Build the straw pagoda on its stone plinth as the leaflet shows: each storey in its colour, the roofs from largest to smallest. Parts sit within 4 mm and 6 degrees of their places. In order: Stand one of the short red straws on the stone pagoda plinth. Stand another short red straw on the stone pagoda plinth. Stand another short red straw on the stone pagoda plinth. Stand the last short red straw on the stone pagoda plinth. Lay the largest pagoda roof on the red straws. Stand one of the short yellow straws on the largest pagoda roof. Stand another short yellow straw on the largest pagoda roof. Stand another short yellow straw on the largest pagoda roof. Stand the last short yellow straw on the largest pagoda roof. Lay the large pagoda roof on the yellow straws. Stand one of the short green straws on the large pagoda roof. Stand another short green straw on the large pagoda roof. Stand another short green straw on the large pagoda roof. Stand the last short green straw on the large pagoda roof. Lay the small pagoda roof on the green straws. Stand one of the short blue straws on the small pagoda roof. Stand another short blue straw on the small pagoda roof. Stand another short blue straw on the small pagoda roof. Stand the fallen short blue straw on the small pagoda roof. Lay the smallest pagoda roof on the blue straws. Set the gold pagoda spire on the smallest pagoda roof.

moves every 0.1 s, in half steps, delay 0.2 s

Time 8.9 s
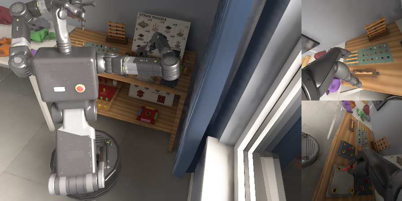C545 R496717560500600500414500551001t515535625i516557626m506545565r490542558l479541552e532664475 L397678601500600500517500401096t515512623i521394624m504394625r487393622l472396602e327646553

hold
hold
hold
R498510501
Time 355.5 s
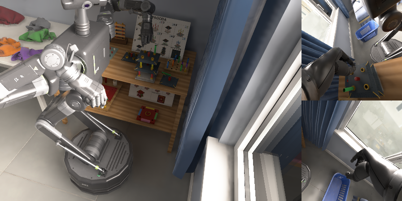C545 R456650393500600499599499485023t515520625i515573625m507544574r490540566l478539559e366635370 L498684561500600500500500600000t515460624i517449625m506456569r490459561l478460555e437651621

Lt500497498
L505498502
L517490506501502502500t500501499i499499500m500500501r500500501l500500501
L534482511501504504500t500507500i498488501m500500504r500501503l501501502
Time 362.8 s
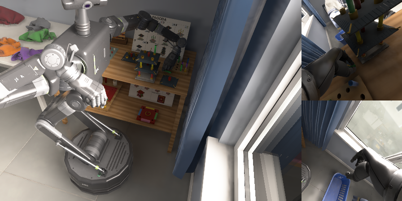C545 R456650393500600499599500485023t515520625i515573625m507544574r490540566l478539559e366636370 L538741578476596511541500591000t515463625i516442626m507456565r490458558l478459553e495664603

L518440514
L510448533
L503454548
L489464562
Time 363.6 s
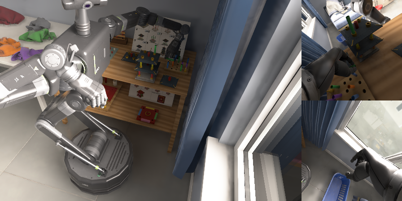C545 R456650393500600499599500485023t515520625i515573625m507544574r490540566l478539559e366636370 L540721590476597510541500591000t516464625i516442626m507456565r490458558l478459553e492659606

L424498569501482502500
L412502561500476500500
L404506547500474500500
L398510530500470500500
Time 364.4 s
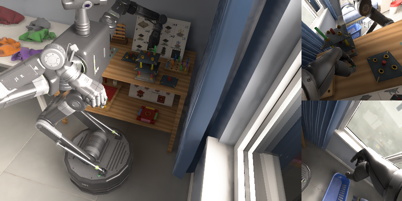C545 R456650393500600499599499485023t515520625i515573625m507544574r490540566l478539559e366635370 L506722614474597504511499599000t516460624i517447624m507456564r490458558l478459553e457648621

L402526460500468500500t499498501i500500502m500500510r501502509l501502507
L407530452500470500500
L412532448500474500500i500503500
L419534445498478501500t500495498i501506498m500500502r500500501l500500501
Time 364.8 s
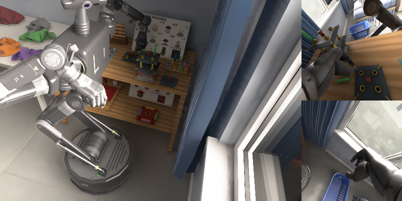C545 R456650393500600499599499485023t515520625i515573625m507544574r490540566l478539559e366635370 L483727608474597497487500599000t515459624i516446625m507456567r490458559l478460554e435640620

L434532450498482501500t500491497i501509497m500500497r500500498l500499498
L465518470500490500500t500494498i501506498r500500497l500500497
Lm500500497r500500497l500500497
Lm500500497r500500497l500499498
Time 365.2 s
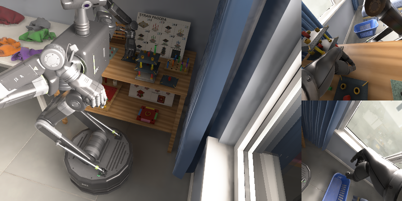C545 R456650393500600499599499485023t515520625i515573625m507544574r490540566l478539559e367635370 L466735597475597492471500596000t515458625i516447626m507456573r491460565l479461559e421636617

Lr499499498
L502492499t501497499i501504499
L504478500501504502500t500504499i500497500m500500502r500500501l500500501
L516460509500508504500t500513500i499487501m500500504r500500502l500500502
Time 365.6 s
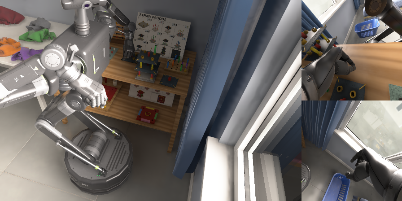C545 R456650393500600499599500485023t515520625i515573625m507544574r490540566l478539559e367635370 L465735596475597492469500595000t515458625i516447626m507456569r490460562l478460556e420636616

L534446523500514506500t500515500i498485500m499500505
L556444535501518508500t500512500r500500502l500500502
L575446545500522511500r500500502
L590456547500526513500r500500502
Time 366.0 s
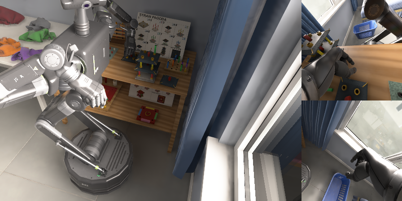C545 R456650393500600499599499485023t515520625i515573625m507544574r490540566l478539559e367635370 L468728598473596494475499597007t515469625i516437626m506456573r490460563l478460557e422634616

L599470542501530515500r500500502
L599486531501530515500l501501501
L596494523501530515500
L589504515501530515500
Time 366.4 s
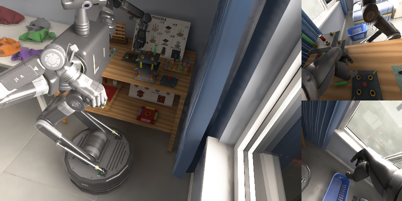C545 R456650393500600499599499485023t515520625i515573625m507544574r490540566l478539559e367635370 L485719608464593500493498600015t515474624i515433626m506456574r490460565l478460558e439638620

L586518506501530515500t500499500
L575534500500528513500
L563548498502524512500
L548558497502522510500
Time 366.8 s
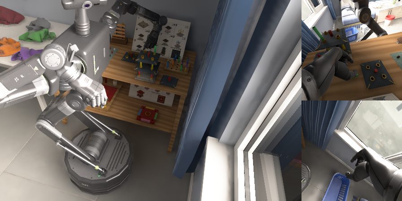C545 R456650393500600499599499485023t515520625i515573625m507544574r490540566l478539559e366635370 L503720612456589508514498599015t515474624i515432626m506456574r490460566l479461559e464649620

L529568498501520508500
L512562498502514506500
L504546499501508504500
L501528497
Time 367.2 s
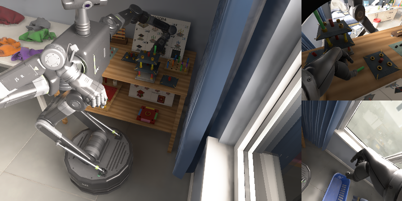C545 R456650393500600499599500485023t515520625i515573625m507544574r490540566l478539559e366636370 L513732612451586515530500595014t515474624i515432626m506456574r490460566l479461559e481661613

L501512497502502499500
hold
hold
hold
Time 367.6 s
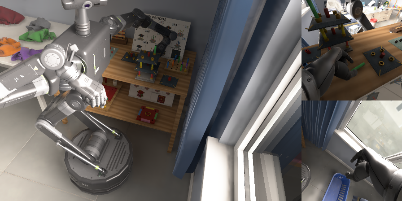C545 R456650393500600499599499485023t515520625i515573625m507544574r490540566l478539559e366636370 L514739612450585518533500594014t515474624i515432626m506456574r490460566l479461559e485664610

hold
hold
L501496497
hold
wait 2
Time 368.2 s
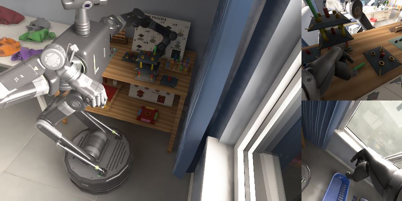C545 R456650393500600499599500485023t515520625i515573625m507544574r490540566l478539559e366636370 L514738612450585518534499594014t515474624i515432626m506456574r490460566l479461559e485664610

L502514499t500499500i500501499
L503530501498498501500
L502536499t500499500i500501500
L502532499
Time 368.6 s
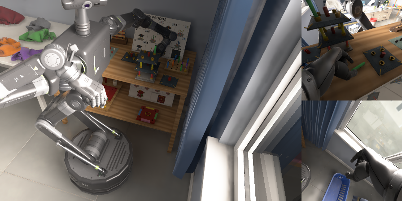C545 R456650393500600499599499485023t515520625i515573625m507544574r490540566l478539559e366635370 L514740612450585518533500594013t515473624i515434625m506456574r490460566l479461559e485665610

L501524497
L500514500
hold
L502502499
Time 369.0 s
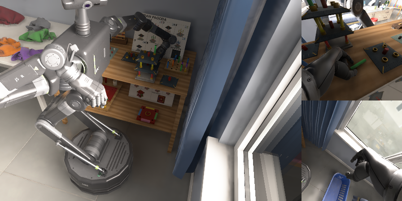C545 R456650393500600499599500485023t515520625i515573625m507544574r490540566l478539559e366636370 L514747612450585517533500594013t515472624i515434626m506456574r490460566l479461559e488669608

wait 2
Lt499498500i500503500
Lt499496500i500506500
L502500499
Lt499496500i500507499
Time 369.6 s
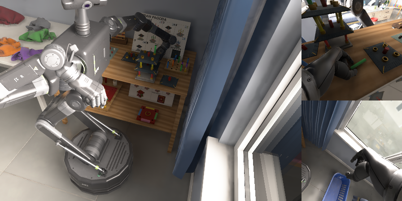C545 R456650393500600499599499485023t515520625i515573625m507544574r490540566l478539559e366636370 L514747612450585517533500594012t516472624i515434626m506456574r490460566l479461559e488669607

Lt499496500i500507500
Lt499496500
L499500498t499495500i501506500
Lt499499499i501506499
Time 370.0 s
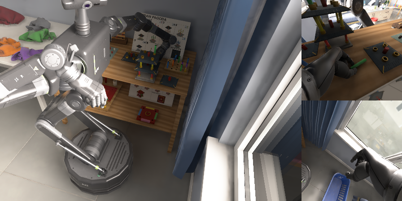C545 R456650393500600499599500485023t515520625i515573625m507544574r490540566l478539559e366636370 L514747612450585517533500594004t516468625i516442626m506456574r490460566l479461559e488669607

Lt499495498i501507497m500500499r500500499l500500499
Lt500492497i501508496m501500497r500500497l500500497
Lt500492498i501507497
Lt500491498m500500497r500500497
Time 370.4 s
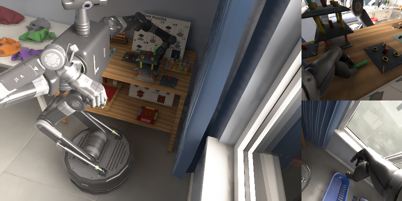C545 R456650393500600499599500485023t515520625i515573625m507544574r490540566l478539559e366636370 L514747612450585517533500594002t516468624i516446626m506456574r490460566l479461559e488669607

Lm500500497r500500497l501499498
Lm500500497r500500497l501499498
hold
Lm500500497r500500497l500500498
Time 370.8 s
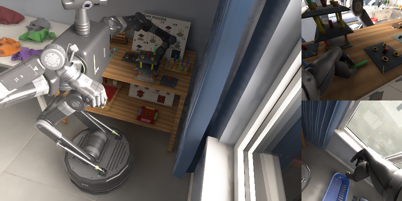C545 R456650393500600499599499485023t515520625i515573625m507544574r490540566l478539559e366636370 L514747612450585517533500594001t516467624i516445625m506456570r490460562l479460555e488669607

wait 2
L501496497m500500498r500499499l500499499
L501494497
L502488499t501493498i501506498
L502484499t502495499i501505499m500500501r499499500
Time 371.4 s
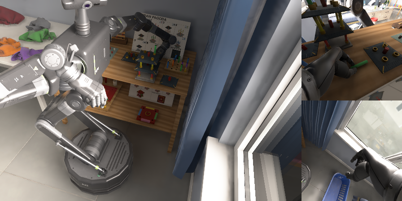C545 R456650393500600499599499485023t515520625i515573625m507544574r490540566l478539559e366636370 L514747612450585517533500594001t515467624i516445625m506456566r490460559l479460553e488669607

L501482497r499499501l500501501
L501482497m500500502l500501502
L502480499r500500501
L502480499
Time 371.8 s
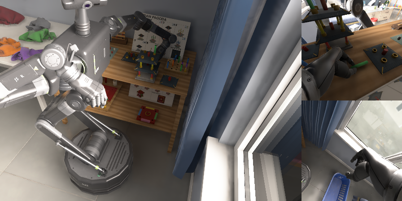C545 R456650393500600499599500485023t515520625i515573625m507544574r490540566l478539559e366636370 L514744612450585517533500594001t516467624i516445626m506456566r490459558l478459553e487668608

L502486499
hold
hold
hold
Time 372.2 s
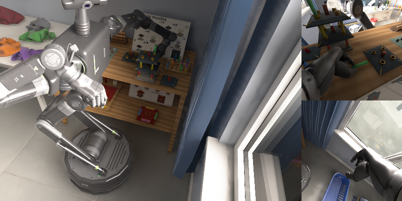C545 R456650393500600499599499485023t515520625i515573625m507544574r490540566l478539559e366636370 L514741612450585517533500594001t516467624i516445626m506456567r490459560l478460554e486666610

L499482498499500496500
L499460498496502491500
L497434499493502481500
L497418497490502474500
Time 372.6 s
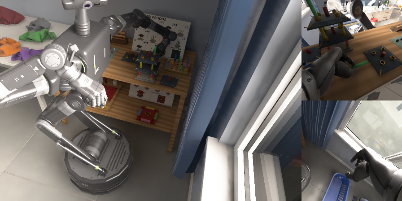C545 R456650393500600499599500485023t515520625i515573625m507544574r490540566l478539559e366636370 L514739612451586517533500594001t516467624i516445626m506456567r490459560l478460554e485665610

L496410495488504468500
L496410491488504468500
L496414484485504467500t502494498i501506498
L496422478485504467500t502493498i501507498e430468518
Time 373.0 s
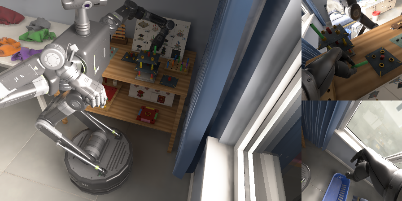C545 R456650393500600499599500485023t515520625i515573625m507544574r490540566l478539559e366636370 L513722612470595511536500593001t516467624i516445626m506456567r490459560l478460554e472654617

L495428474485504467500t502492498i501508497m500500499r500499499l501500499
L494430472485504467500t501492498i501509497m500500498l501499499
L492434469485504467500r500499498l500499498
L495438463485504465500t499495498
